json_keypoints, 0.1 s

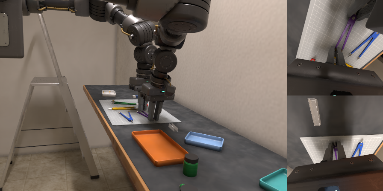R 532 -143 17, 0 18 -98, -100 0 0, 15. L 546 -38 23, 0 0 -100, -100 -10 0, 7. Base. Camera 105 -786 257, 50 84 -21, 87 -50 6
{"right": {"points": [531.6, -164.9, 134.6, 549.2, -143.0, 16.7, 514.6, -143.1, 16.6]}, "left": {"points": [546.3, -38.6, 142.7, 532.9, -39.3, 22.7, 559.5, -36.7, 22.7]}, "base": [0.0, 0.0, 0.000]}

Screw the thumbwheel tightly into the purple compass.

{"right": {"points": [531.7, -164.7, 134.4, 546.1, -142.6, 16.5, 517.9, -142.7, 16.4]}, "left": {"points": [546.3, -37.6, 143.5, 528.0, -39.8, 23.5, 564.6, -36.2, 23.5]}}
